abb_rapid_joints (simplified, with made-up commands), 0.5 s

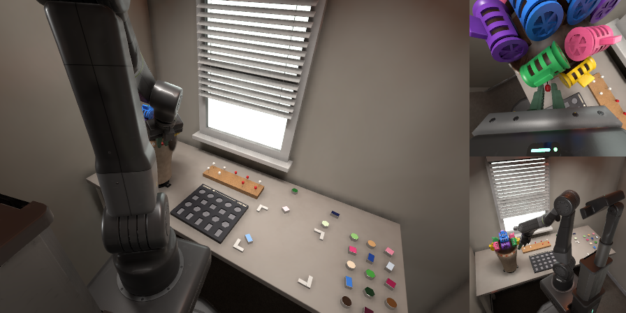R joints -26 9 114 21 34 -42, 400 147 250, 29 36 -89, 79 -61 1, 14. Torso joints 433. Base. Camera -204 -260 672, 81 18 -56, 26 -96 6
MoveAbsJ [-25.8,8.5,114.3,21.0,33.8,-41.8], v10, fine, tool0;
g_MoveTo 14.0;
Set_torso [432.8];
Set_base [0.0,0.0,0.0];

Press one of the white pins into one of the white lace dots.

MoveAbsJ [-26.3,3.1,113.7,10.7,42.0,-41.7], v100, fine, tool0;
g_MoveTo 28.0;
